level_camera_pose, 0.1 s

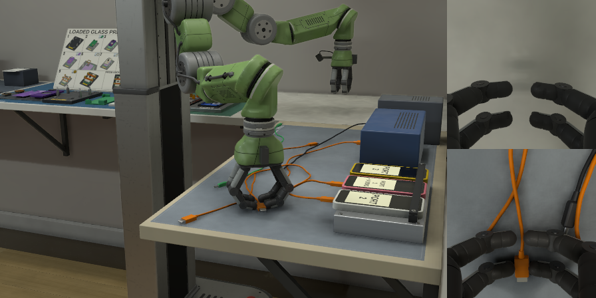R 63 404 1042, 0 100 0, 99 0 16, 6, tips 18 -12 130, 18 10 130, -18 15 130, -18 -15 130. L 398 331 1912, 0 100 0, 37 0 93, 18, tips 18 16 130, 18 -17 130, -18 -17 130, -18 17 130. Base. Camera 1251, 0 26 96, 100 2 0
R516601510500600500599500516006t500500500i500500500m500500500r500500500 L599583728500600500537500593018t500500500i500500500m500500500r500500500 B500500500

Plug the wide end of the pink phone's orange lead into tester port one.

R516601511500600501599500516000t500504500i500495500m500501500r500499500 L599583728500600500537500593017
